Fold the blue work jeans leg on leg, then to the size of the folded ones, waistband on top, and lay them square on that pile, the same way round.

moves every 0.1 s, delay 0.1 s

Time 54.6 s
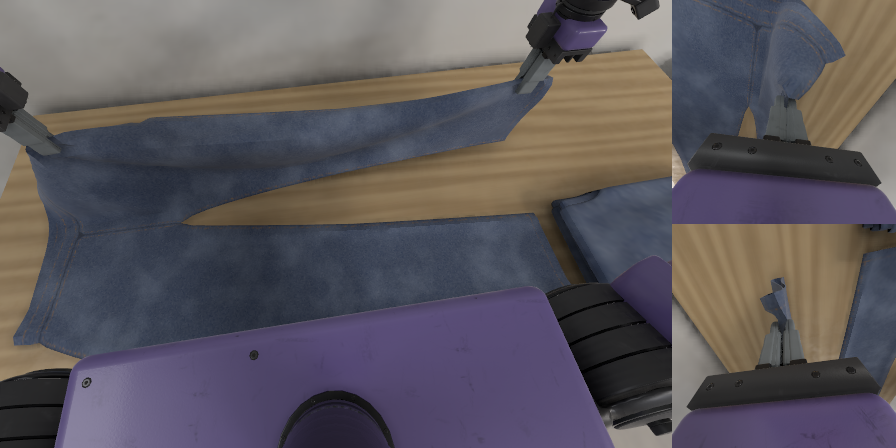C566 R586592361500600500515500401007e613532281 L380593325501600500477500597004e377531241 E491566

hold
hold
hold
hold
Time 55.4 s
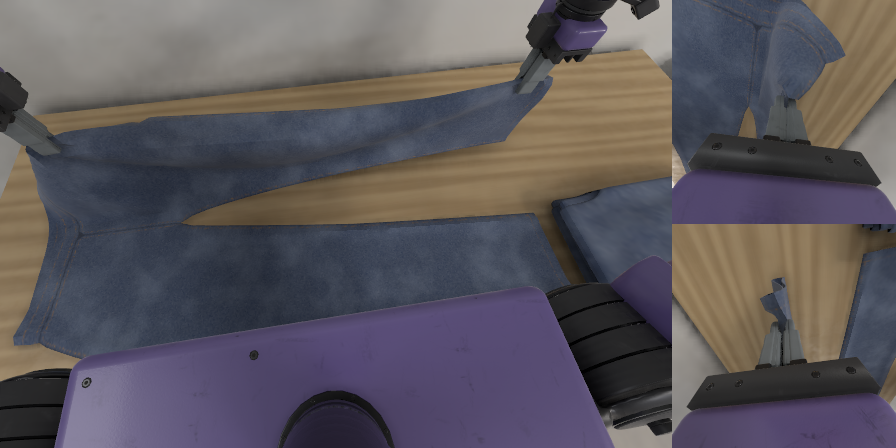C566 R586592361500600500515500401007e613532281 L380593325501600500477500597004e377531241 E491566

hold
hold
hold
hold
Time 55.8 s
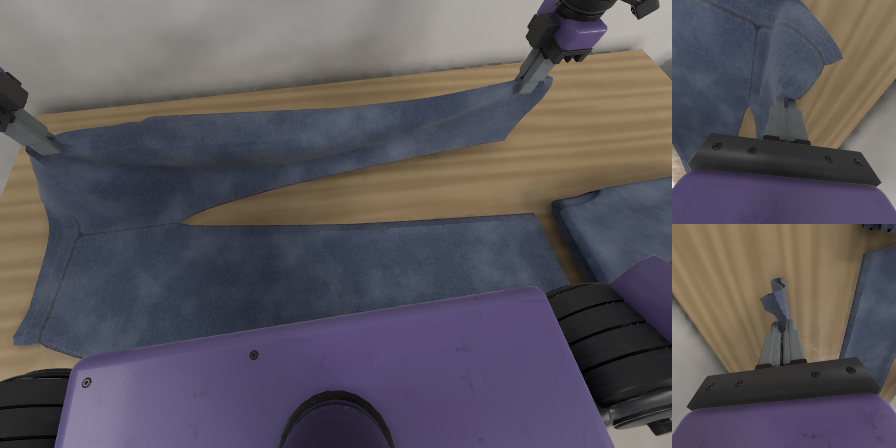C566 R586592361500600500515500401007e613532281 L380593325501600500477500597004e377531241 E491566

hold
hold
hold
hold
hold
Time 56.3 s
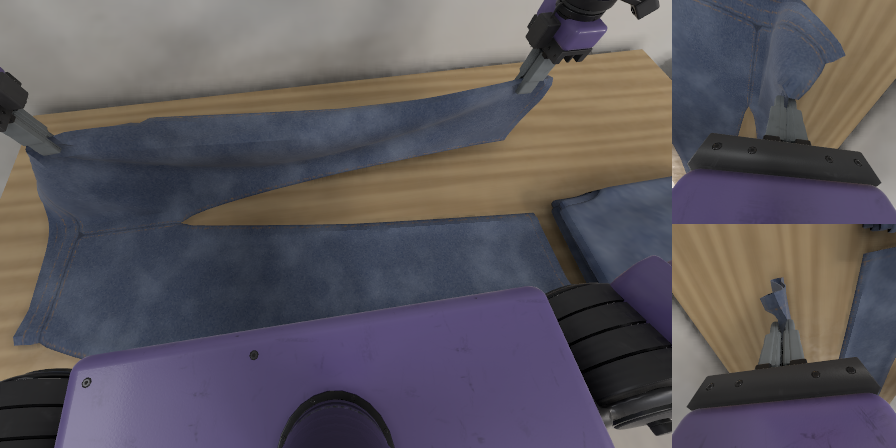C566 R586592361500600500515500401007e613532281 L380593325501600500477500597004e377531241 E491566

hold
hold
hold
hold
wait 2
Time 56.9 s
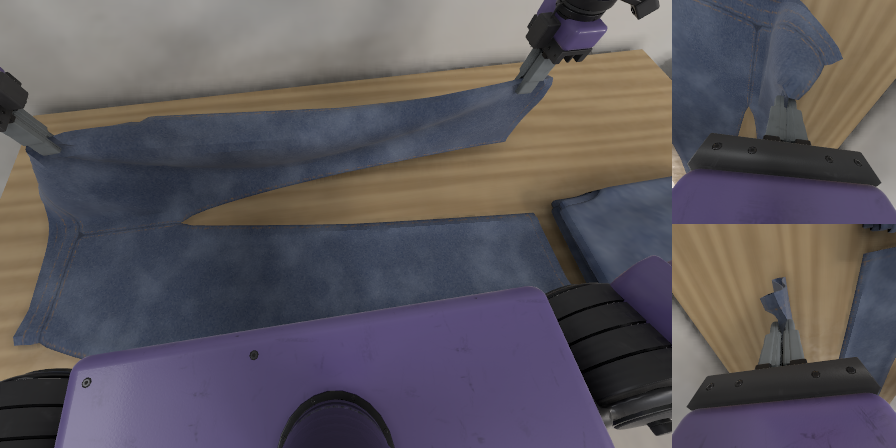C566 R586592361500600500515500401007e613532281 L380593325501600500477500597004e377531241 E491566

hold
hold
hold
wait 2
B498500500
